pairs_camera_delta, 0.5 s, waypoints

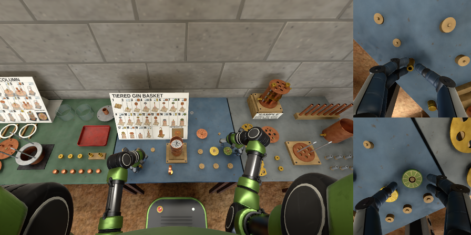R 299 179 908, 1 54 84, 87 41 -27, 61, tips 0 -40 146, 12 38 147, -12 38 146. L -197 261 872, -4 56 83, 63 -63 45, 13, tips 0 15 145, 12 -15 146, -12 -15 146. Base. Head 0 58. Camera 912, 0 -53 -85

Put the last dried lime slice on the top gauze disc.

R: position x=+0 y=+0 z=+0 grip=+1 thumb thumb_x=+0 thumb_y=+0 thumb_z=-1 index index_x=+0 index_y=+0 index_z=+0 middle middle_x=+0 middle_y=+0 middle_z=+0 | L: position x=+0 y=+0 z=+0 rotation rx=-0.2 ry=+0.0 rz=+0.0 grip=-12 thumb thumb_x=+0 thumb_y=-4 thumb_z=+0 index index_x=+0 index_y=+5 index_z=+0 middle middle_x=+0 middle_y=+8 middle_z=+0 | base forward=+0 left=+0 turn_left=+0.0
